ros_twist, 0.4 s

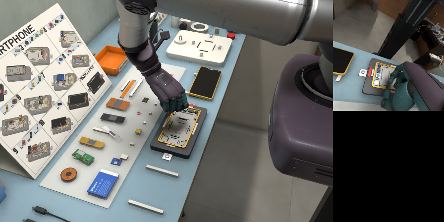R 419 -142 37, 2 -13 -99, -95 31 -6, 7, tips 17 31 106, 18 63 108, 7 44 74, -10 40 66, -21 39 59. Camera 189 556 674, 25 -71 -66, -94 -34 1

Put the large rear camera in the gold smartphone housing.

twist: {linear: {x: 0.076, y: 0.097, z: 0.000}, angular: {x: 0.04, y: 0.05, z: -1.29}}
gripper: {position: 0.008}
thumb: {thumb_x: 0.000, thumb_y: 0.000, thumb_z: 0.000}
index: {index_x: 0.000, index_y: 0.000, index_z: 0.000}
middle: {middle_x: 0.000, middle_y: 0.000, middle_z: 0.000}
ring: {ring_x: 0.000, ring_y: 0.000, ring_z: 0.000}
little: {little_x: 0.000, little_y: 0.000, little_z: 0.000}
